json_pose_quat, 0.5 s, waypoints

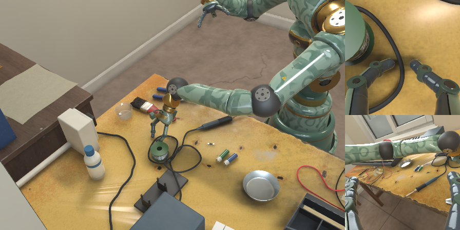R 345 -87 240, 7 99 -7, 92 -9 -37, 83, tips 0 -50 96, 0 49 97. L 574 178 10, 48 28 -83, 52 -86 1, 15, tips 0 13 97, 0 -13 97. Camera 545 890 792, -3 -72 -70, -99 11 -7
{"right": {"position": [0.345, -0.087, 0.240], "rotation": [0.551, -0.620, -0.388, -0.402], "gripper": 0.083, "thumb": [0.000, -0.050, 0.096], "index": [0.000, 0.049, 0.097]}, "left": {"position": [0.574, 0.178, 0.010], "rotation": [0.074, -0.921, -0.257, -0.284], "gripper": 0.015, "thumb": [0.000, 0.013, 0.097], "index": [0.000, -0.013, 0.097]}}

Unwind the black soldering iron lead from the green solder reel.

{"right": {"position": [0.346, -0.087, 0.240]}, "left": {"position": [0.574, 0.178, 0.006], "rotation": [0.076, -0.922, -0.257, -0.281], "gripper": 0.000, "thumb": [0.000, 0.003, 0.097], "index": [0.000, -0.004, 0.097]}}
